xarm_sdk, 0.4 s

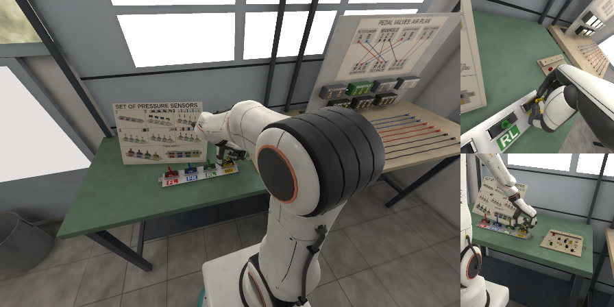R 546 -21 903, -4 10 -99, 45 -89 -11, 10, tips 24 45 155, 25 89 157, 9 62 104, -15 58 93, -31 57 83. Base. Camera 19 132 1492, 68 -21 -70, -30 -95 0
arm.set_servo_cartesian([545.5, -21.2, 902.9, -173.8, -0.3, 26.9])
arm.set_gripper_position(59)
arm.move_thumb(24.3, 44.6, 155.0)
arm.move_index(24.8, 88.6, 156.7)
arm.move_middle(9.1, 62.3, 103.9)
arm.move_ring(-14.6, 58.1, 92.6)
arm.move_little(-30.6, 56.7, 82.7)
base.move(0.0, 0.0, 0.0)

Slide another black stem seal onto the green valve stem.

arm.set_servo_cartesian([545.8, -24.1, 936.6, -173.8, -0.3, 26.9])
arm.set_gripper_position(60)
arm.move_thumb(24.4, 44.7, 155.0)
arm.move_index(24.7, 88.1, 156.4)
arm.move_middle(8.9, 62.1, 105.7)
arm.move_ring(-14.4, 57.1, 93.8)
arm.move_little(-29.6, 55.4, 84.3)
base.move(0.0, 0.1, 0.0)
